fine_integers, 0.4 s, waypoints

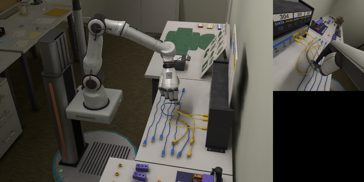R 577 -61 110, 16 2 -99, 9 -100 -1, 0, tips 21 51 175, 23 81 176, 10 64 89, -14 61 79, -31 60 72. Base. Camera 744 -1514 1144, -22 81 -55, 97 24 -3
57693,-6131,11010,-31123,-1370,-2484,0,2084,5132,17507,2287,8058,17647,964,6433,8908,-1429,6074,7931,-3114,5973,7192,0,0,0

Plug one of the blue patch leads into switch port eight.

64436,-9146,9579,-31222,-3,-2680,0,2284,6631,17008,2508,6564,17110,957,6447,8918,-1480,6054,7970,-3028,5903,7270,-21,-28,-2
